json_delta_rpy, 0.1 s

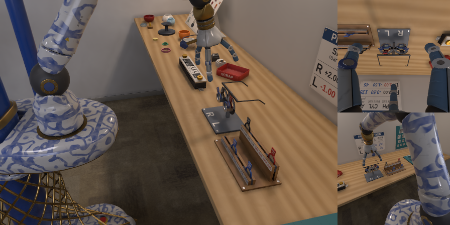R 576 200 246, 24 5 -97, 27 95 12, 142, tips 0 -82 147, 71 41 146, -71 41 146. Camera 438 -776 680, -3 84 -55, 100 2 -2

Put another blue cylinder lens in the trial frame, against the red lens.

{"done": true}
